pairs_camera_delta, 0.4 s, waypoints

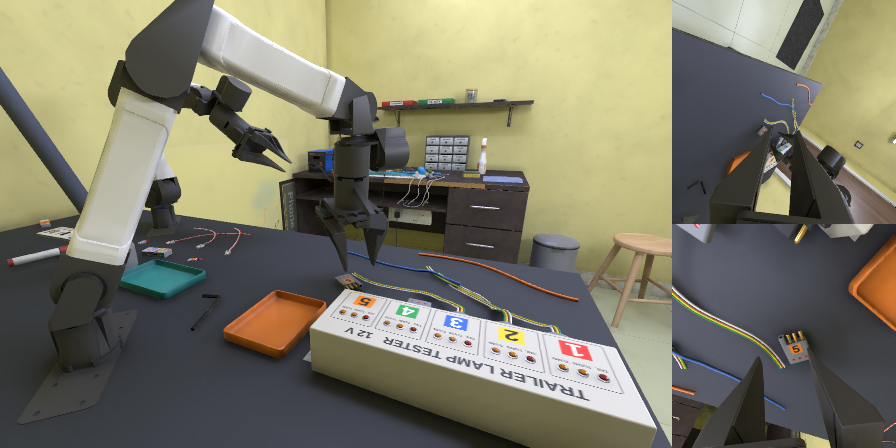R 40 65 548, 0 90 44, -94 15 -31, 49. L -128 -148 792, 75 65 -10, 61 -74 -28, 25. Camera 279, -2 -96 -30

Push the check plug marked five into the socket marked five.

R: position x=-19 y=+5 z=+20 rotation rx=-3.1 ry=-8.3 rz=-2.5 | L: position x=+0 y=-1 z=+0 rotation rx=-0.1 ry=+0.0 rz=-0.1
